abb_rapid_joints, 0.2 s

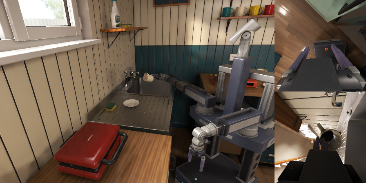R joints 100 145 156 108 -106 8, 150 -836 1040, 95 10 30, 29 8 -95, 5. L joints -7 5 14 0 -90 7, 465 118 732, 0 0 -100, 0 -100 0, 80. Torso joints 481. Camera 1139 614 1564, -45 -81 -38, -87 49 -4
T_ROB_R: MoveAbsJ [100.3,144.7,155.7,108.1,-105.7,7.8], vmax, fine, tool0;
T_ROB_R: g_MoveTo 5.4;
T_ROB_L: MoveAbsJ [-7.1,4.9,14.2,-0.1,-90.0,7.1], vmax, fine, tool0;
T_ROB_L: g_MoveTo 80.0;
Set_torso [480.8];

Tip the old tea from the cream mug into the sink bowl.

T_ROB_R: MoveAbsJ [100.2,145.1,156.0,105.8,-105.8,7.0], vmax, fine, tool0;
T_ROB_R: g_MoveTo 0.0;
